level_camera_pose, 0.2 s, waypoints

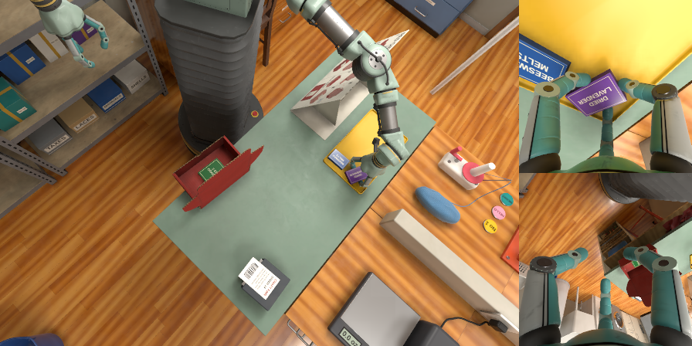R -395 698 548, 16 99 -6, 92 -17 -34, 60, tips 0 -38 146, 33 19 147, -33 19 146. L 505 1040 332, 0 100 0, 94 0 34, 51, tips 0 29 144, 33 -14 145, -32 -14 145. Base. Camera 1919, 9 95 29, 100 -10 0
R401674387516599494592483466060t500500500i500500500m500500500 L626760333500600500594500534051t500500500i500500500m500500500 B500500500

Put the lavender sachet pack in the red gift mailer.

R401675387516599494592483466060 L626752333500600500594500534035t500495499i476505493m521504494
